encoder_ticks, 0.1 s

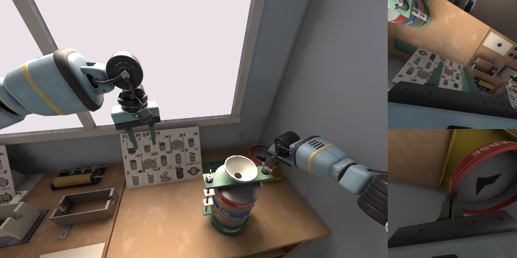R joints 74 41 -77 57 -123 70 71, 601 -449 122, 22 -26 -94, 77 64 1, 4. L joints 113 36 -87 102 -75 100 -90, 425 153 421, 0 1 -100, -38 93 1, 42. Torso joints 514. Base. Camera 106 -1 696, 82 1 -57, 1 -100 0
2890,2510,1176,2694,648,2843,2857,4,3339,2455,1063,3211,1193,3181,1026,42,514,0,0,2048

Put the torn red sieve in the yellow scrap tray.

2890,2511,1177,2696,648,2842,2857,0,3339,2455,1063,3210,1193,3181,1025,42,514,0,0,2048
